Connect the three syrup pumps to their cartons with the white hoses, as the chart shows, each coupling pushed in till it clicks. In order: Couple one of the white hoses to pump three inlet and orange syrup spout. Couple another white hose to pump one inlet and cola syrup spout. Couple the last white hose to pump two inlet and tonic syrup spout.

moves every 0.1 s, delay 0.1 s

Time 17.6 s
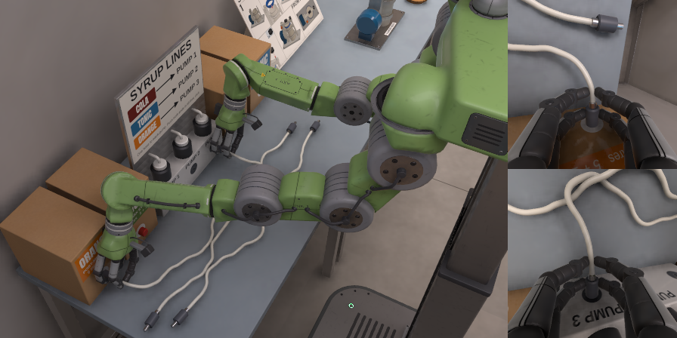C547 R480786532481596481455474414002t519491647i518509647m482514646r482484646e564731521 L419786427484595472456468416004t519509647i518489647m482485646r482516646e504715430

R500500502 L500498501
R501500501 L501498501
L502498501
R501499501
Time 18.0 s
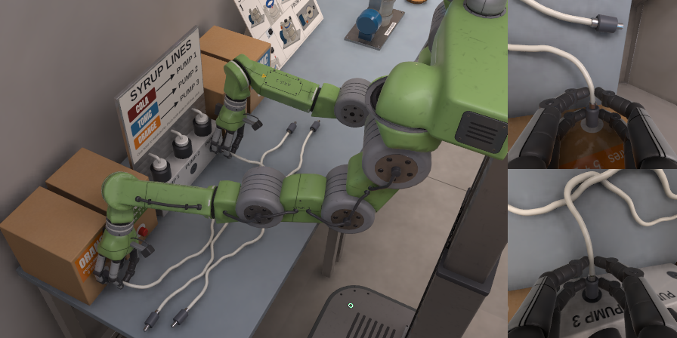C547 R480786532481596481455474414002t519491647i518509647m482514646r482484646e566732520 L420786427483595472456468416004t519509647i518489647m482485646r482516646e506716430

hold
hold
R500500502t499529482i500460472m500462476r500539477 L500498502t500471481i500541472m500538476r500461476
R499500502t500513492i500479488m500478490r500523490 L499498502t500487491i500522487m500522489r500477489
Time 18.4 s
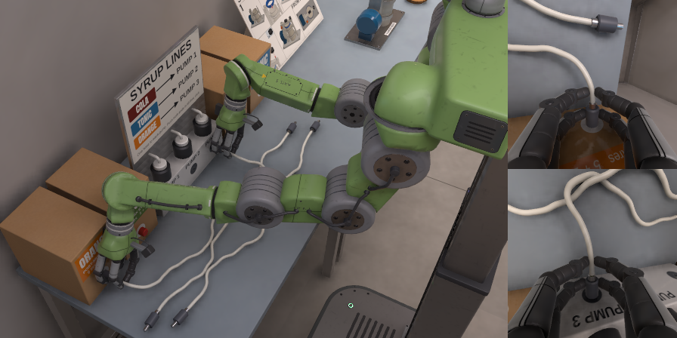C547 R480786532481596481456474414002t519491647i518509647m482514646r482484646e566732520 L420786427483595472456468416004t519509647i518489647m482485646r482516646e506716430

R499499502t500493499i500505498m500501499r500501499 Lt500507498i500497498m500500499r500499499
Rt500486500i500515500m500509501r500493501 Lt500514500i500487500m500492501r500508501
R499500502t499485501i500517501m500510501r500492501 Lt500516501i500484501m500491501r500508501
Ri500515501m500510501r500492501 Lt500511501m500491501r500508500
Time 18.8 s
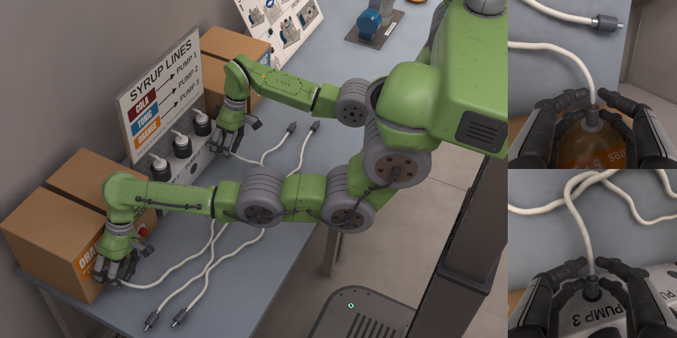C547 R480786533481596481456474414024t519479646i518519646m482520646r482479646e565731521 L419786427483595472456468416024t519521646i518481646m482480646r482521647e505716430

Rt500497500i500506500m500504500r500497500 Lt500503500i500495500m500496500r500503500
R503497499t500498500i500502500m500502500r500498500 L503497499t500501500i500498500m500497500r500503500
R509489499500502500500t500494500i500506500m500506500r500494500 L509489499501498500500t500506500i500494500m500493500r500507500
R516481499500505499500t500488500i500512500m500512500r500488500 L515482499502496500500t500512500i500488500m500488500r500512500
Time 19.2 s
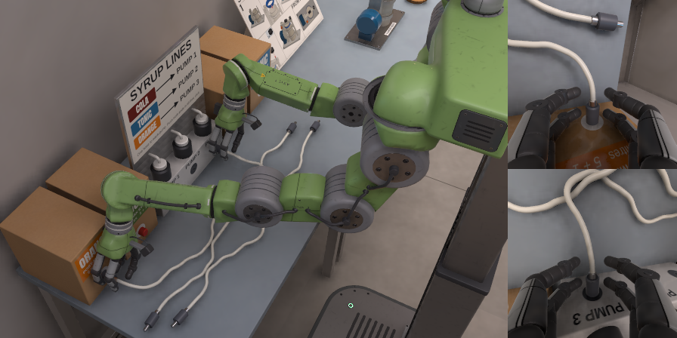C547 R481785533481596481455474415036t518474647i518526646m482526647r482474647e566732520 L420785427483595473457468416035t519526646i518474646m482474647r482526647e507716430

R522480501501510500500 L519481497505491502500t500511500
R526485503501515500500 L521485493508485503500i500492500
R529492506501520501500 L521491490511480505500
R529497509502523502500 L519496488512477507500
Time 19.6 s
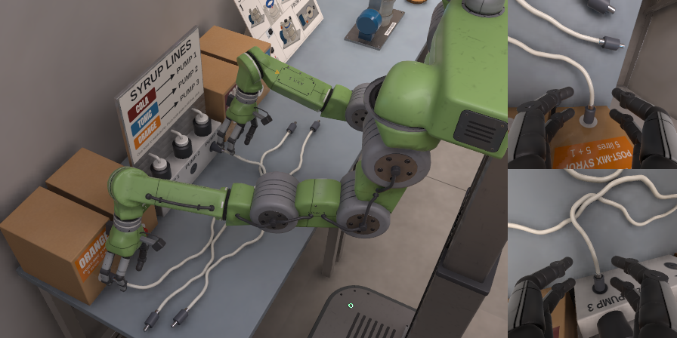C547 R490779534477596487439475425057t518464647i518537646m482536647r482464647e576735518 L428779425483596480475476406057t519536646i518464646m482464646r482536647e515718426

R529500510502525502500r500499500 L519500488513476508500
R529500510502525502500 L519500487513476508500
R529501510502525502500 L519501487514476508500
R530502512502525502500e516507494 L519501488514476508500e528509490
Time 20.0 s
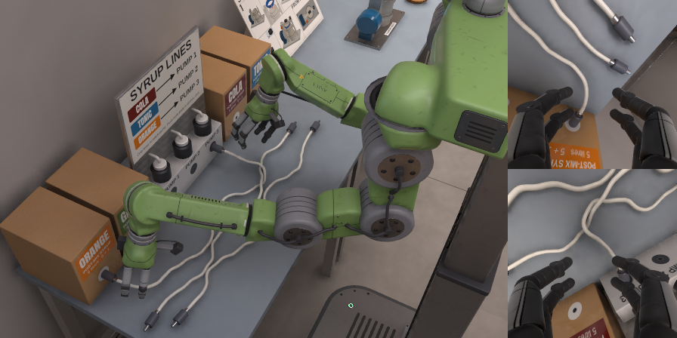C547 R502779539471596499417474450057t518463647i518537646m482537647r482463647e590740513 L435779420476597491511493401057t519537646i518463646m482464646r482536647e527725421

R531502514502525502500 L519502489513477508500
R531503516502525503500 L518503490513476507500
R529504517500526503500 L516504491512475505500
R526504516497526502500 L514504493510474503500
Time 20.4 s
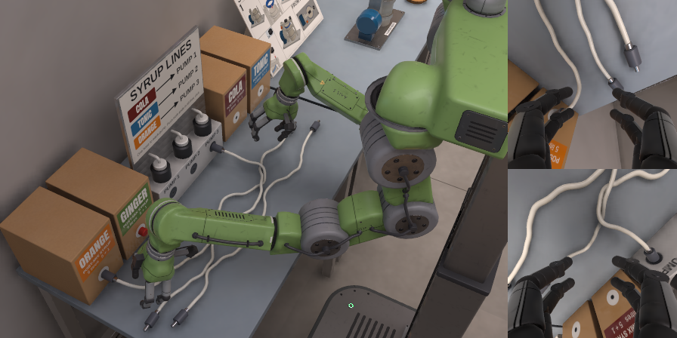C547 R514780545469594511406471482057t518463647i518537646m482537647r482463647e601744510 L442780416468595499543514411057t519537646i518463646m482464646r482536647e538729419

R525504517496527502500 L512504494509474502500
R524504518495527503500 L511504494509473501500
R525505519495527503500 L512504494509473501500
R525504519495526503500 L512504495509474501500
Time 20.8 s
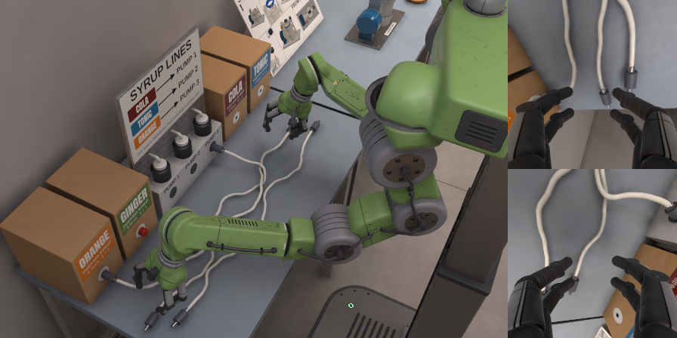C547 R523782553470594516408468521057t518463647i518537646m482537647r482463647e607745507 L446782414466594499573525436057t519537646i518463646m482464646r482536647e544732418

R523505517496522502500 L511504496508477501500
R519503515497518502500 L508503496506482501500
R511502509498510501500 L505502498503489500500
hold
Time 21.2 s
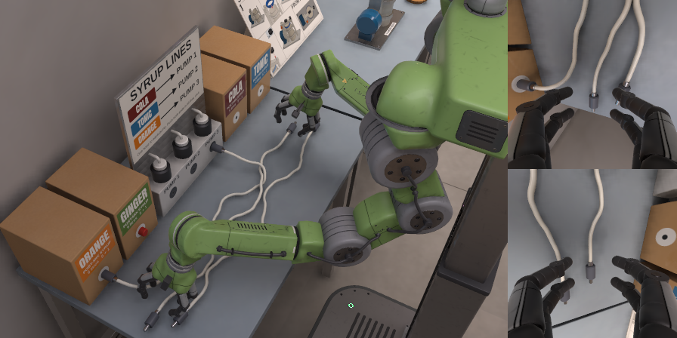C547 R531783559472594518417467545057t518463647i518537646m482537647r482463647e609746506 L449783412466594498586531460057t519537646i518463646m482464646r482536647e547734418

hold
hold
R499503501498500495500t500503500i500497500m500497500r500503500 L498504499499501495500t500497500i500503500m500503500r500497500
R497507504496500490500t500505500i500492500m500495500r500505500 L495508498499502489500t500495500i500505500m500505500r500495500
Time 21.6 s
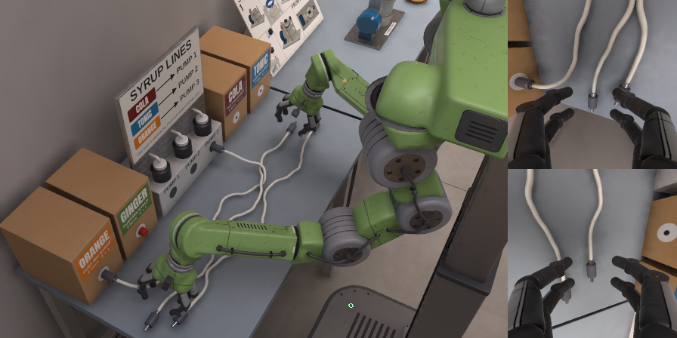C547 R531784559475595517416469545057t518464647i518537646m482536647r482464647e608746507 L449784412468595498587528460057t519536646i518463646m482464646r482536647e545734418

R494510506494500486500t500505500i500495500 L491510498498502486500
R493511506493500485500t500505500i500495500m500495500r500505500 L490510498498502485500t500495500i500505500m500505500r500495500
R494511505493500485500t500505500i500495500m500495500r500505500 L491511498498502484500t500495500i500505500m500505500r500495500
R496511504494499487500m500495500r500505500 L493511498499502485500t500495500i500505500m500505500r500495500
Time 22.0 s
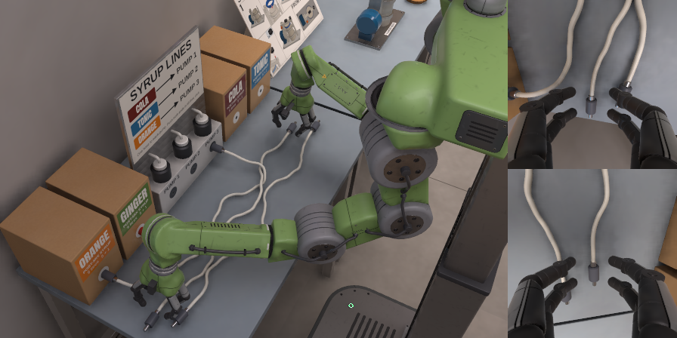C547 R528789561495599509412491547044t518470647i518530646m482531647r482469647e595743515 L445789411489599496590508457045t519530647i518469647m482469647r482531647e530729418

R499512503496499491500t500508498i500489498m500489498r500511498 L497511498499501491500t500496499i500506499m500506499r500494499
R500513501t500502500i500499500m500498500r500502500 L499512498t500488497i500517495m500517495r500482495
R501514501t500505500i500496500m500495500r500505500 L501512499500500499500t500496500i500504500m500504500r500496500
R501512500t500503501i500498501m500497501r500503501 L501512500500500500500t500497501i500503501m500503501r500497501
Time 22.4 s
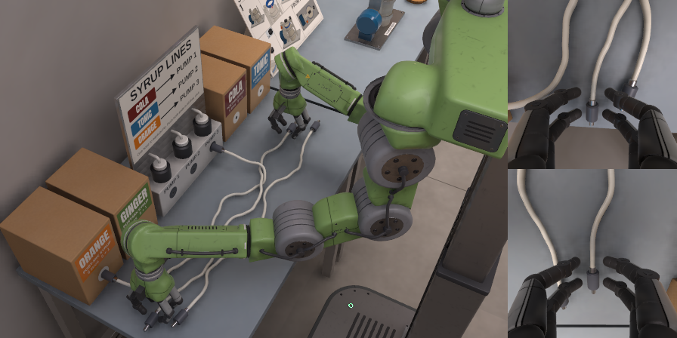C547 R528794562503600505412500547033t518475646i518525646m482525646r482475646e591742518 L444794411498600495590500456023t519520645i518481644m482482644r482518644e523728417

R502508500t500504500 L501507500t500499502i500500503m500499503r500500503
Rt500505500i500496500m500495500r500505500 L501503500t500497501m500502501r500497501
Rt500505500i500496500m500495500r500505500 Lt500496500i500504500m500504500r500495500
Ri500496500m500495500r500505500 Lt500495500i500505500m500505500r500494500
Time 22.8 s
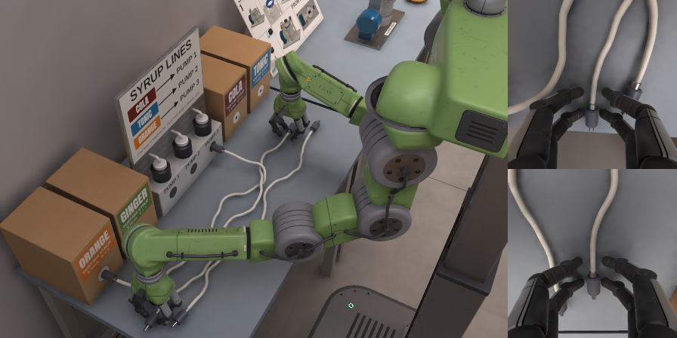C547 R528796562503600505412500547024t518481646i518521646m482520647r482481647e591743518 L444796411497600495590500456023t519519647i518480647m482481647r482518647e523728417

Rt500504500i500496500m500495500r500505500 Lt500495500i500505500m500505500r500495500
Rt500505500i500496500m500499500r500505500 Lt500495500i500505500m500500499r500500499
R500501500i500496500r500500499 Lt500495500i500505500m500500499r500501499
Rt500504500i500496500r500500499 Lt500495500i500505500
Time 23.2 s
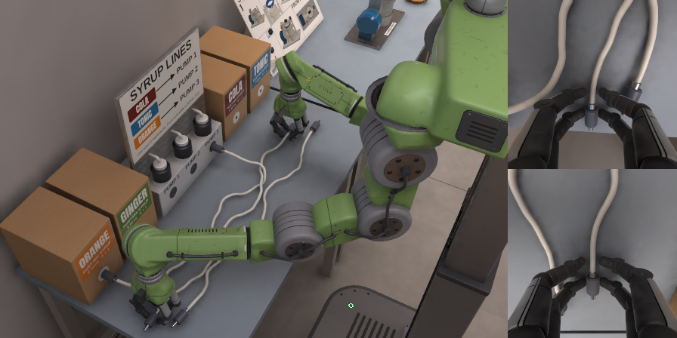C547 R528796562503600505412500547014t518486646i518516646m482519647r482483647e591743518 L444796411497600495590500456012t519514647i518486647m482481647r482517647e523728417

Rt500504500i500496500 Lt500495500i500505500
Rt500504500i500496500 Lt500495500i500505500
Rt500504500i500496500 Lt500495500i500505500
Rt500504500i500496500 Lt500494499i500506499
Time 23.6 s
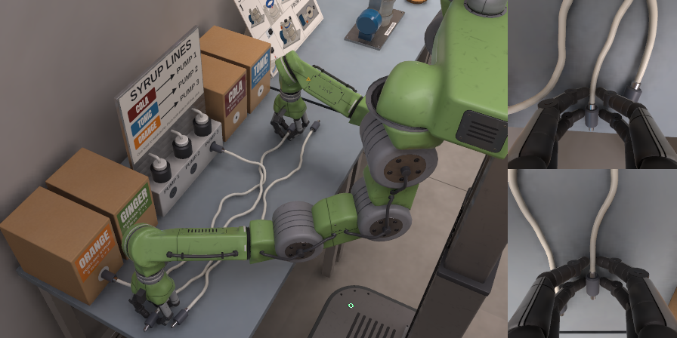C547 R528796562502600505412500547007t518490646i518512646m482518647r482482646e591743518 L444796411497600496590500456006t519511647i518488647m482481646r482518646e523728417

Rt500504500i500496500 Lt500493499i500507499
Rt500505500i500495500 Lt500494497i500508496m500506498r500494498
Rt500506500i500494500 Lt500482490i500526486m500523490r500477490
Rt500507499 Lt500471482i500540473m500538479r500462478
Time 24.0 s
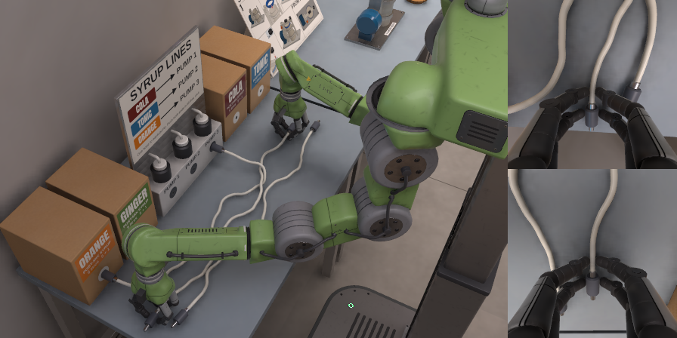C547 R528796562502600505412500547006t518490648i518512648m482518647r482482647e591743518 L444796411498600496590500456005t519510647i518489647m482483646r482516646e522728417

Rt500512494i500484493m500485494r500514495 Lt500467478i500545467m500542473r500458472
Rt500524486i500468481m500468484r500531485 Li500544468m500541474r500459473
Rt500534477i500455466m500456471r500543472
Rm500456471r500543472 Lt499468479
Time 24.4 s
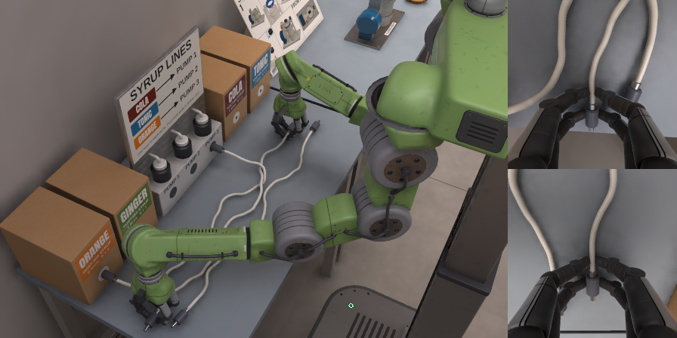C547 R528796562502600505412500547003t518491647i518511647m482516646r482485646e591743518 L444796411498600495590500456003t519509646i518489646m482485645r482515645e523728417

Rm500457472
R501495500500497500500 L502494502500503500500
R500484499500493500500 L504484505500508500500
R498474498501487501500 L506474512500514502500
